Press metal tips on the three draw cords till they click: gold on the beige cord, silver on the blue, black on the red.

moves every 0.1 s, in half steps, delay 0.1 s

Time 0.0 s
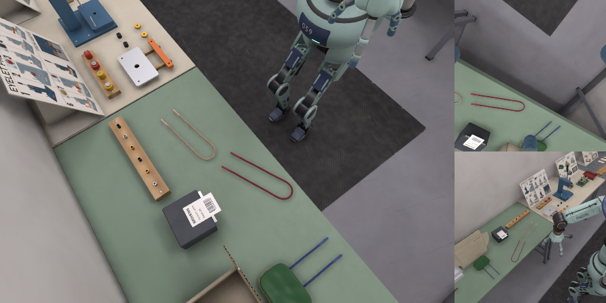C565 R566627382500600501566501425142t500418647i571541647m429541647e573539465

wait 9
R498500500t500501500i499500500m501500500
R487500507498500502500t500512500i490494500m510494500
R471500516497502505500
R449500531495504507500t500510499i491495499m509495499
R431500541494504511500t500507499i491495499m509495499
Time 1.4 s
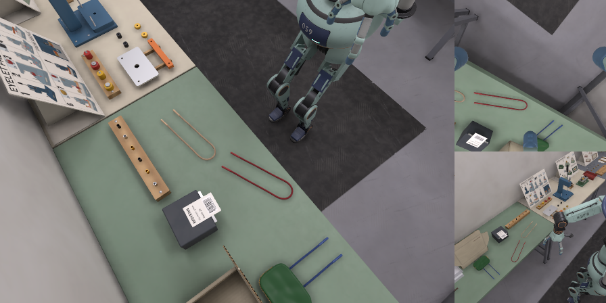C565 R563627384498600500566501425128t500428647i562536647m438536647e573539467

R418498546493506514500t500506500i490495500m510495500
R412500549493508516500t500505500i490494500m510494500
R411500552495508517500t500506500i489494500m511494500
R409500552498508519500t500507500i490494500m510494500
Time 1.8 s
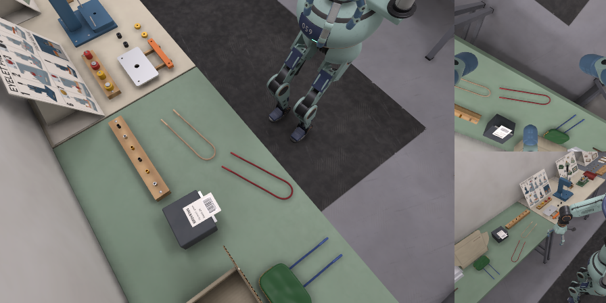C565 R546627394489599495562503422106t500436647i552530647m449530647e574537477

R411500552498508519500t500508500i490494500m510494500
R411500552498508519500t500508500i490494495m510494495
R409500552500510518500t500509500i490494492m510494492
R410500550500510518500t500509500i488493487m512493487
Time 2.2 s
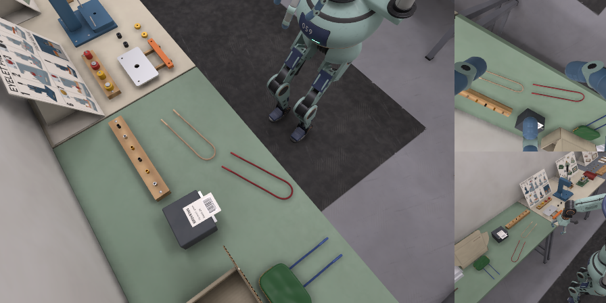C565 R526628405476597493557508418081t500445647i539523646m461523646e576537483

R412508549504508518500t500511496i489494490m511494490
R420516546507504515500t500512492i490494494m510494494
R426534538510500510500t500512489i491495498m509495498
R437552532514498507500t500513490i491495500m509495500
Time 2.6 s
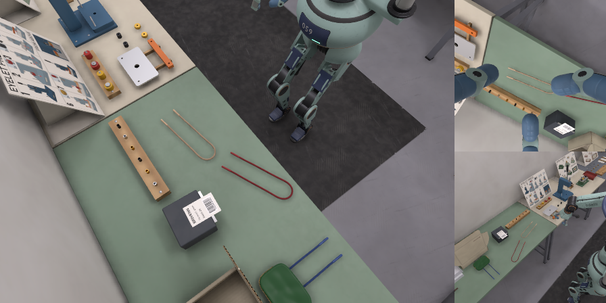C565 R509629415466594496551514415053t500457644i526515633m474515633e577537482

R448572525517494503500t500510494i496497500m504497500
R456586522520490498500t500507497i496498500m504498500
R457594521520490496500t500505499
R459596521517490494500t500505500i498499500m502499500
